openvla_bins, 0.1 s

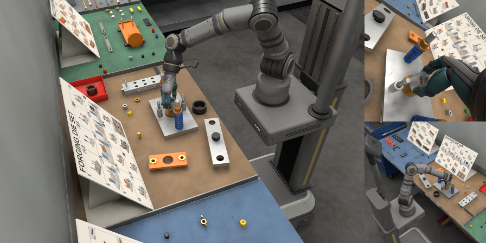R -43 -70 1166, 5 73 68, -41 64 -65, 36, tips 13 11 105, 20 59 105, 6 60 105. Base. Camera 825, -5 -73 -69

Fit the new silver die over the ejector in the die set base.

128 129 129 128 128 128 68 128 128 128 128 128 128 128 128 128 128 128 128
